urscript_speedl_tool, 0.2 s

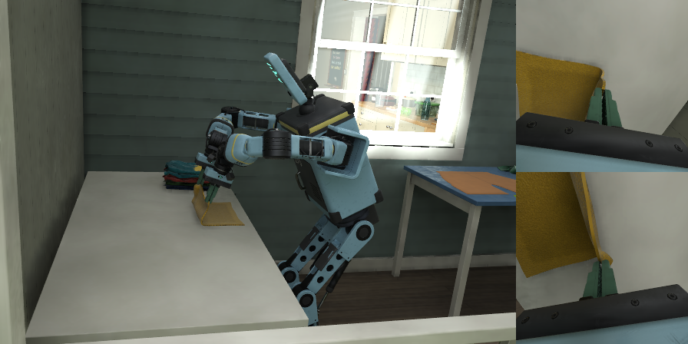R -211 610 2057, -32 94 -9, -91 -33 -25, 3. L -150 609 1822, -32 94 -9, -91 -33 -26, 3. Base. Camera 1514, 2 26 97, 100 -8 0

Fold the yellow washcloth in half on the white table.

speedl(in_tool([0.003, -0.096, -0.031, -0.31, 0.00, 0.00]), a=5) # right
rq_move(243) # right
speedl(in_tool([0.005, -0.095, -0.029, -0.34, 0.00, 0.00]), a=5) # left
rq_move(241) # left
set_base([0.000, 0.000, 0.00])
